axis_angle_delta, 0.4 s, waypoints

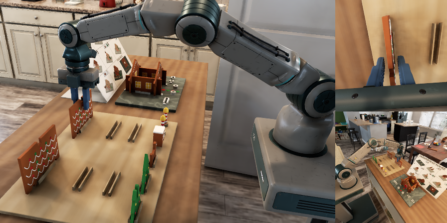R 732 14 90, 0 0 -100, -100 1 0, 22. Base. Camera 363 773 513, 11 -88 -47, -99 -15 6

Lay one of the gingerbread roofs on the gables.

position: 0.0 0.0 -0.2; rotation: -0.26 -0.71 0.66 0.1; gripper: 0.0
base: 0.0 0.0 0.0
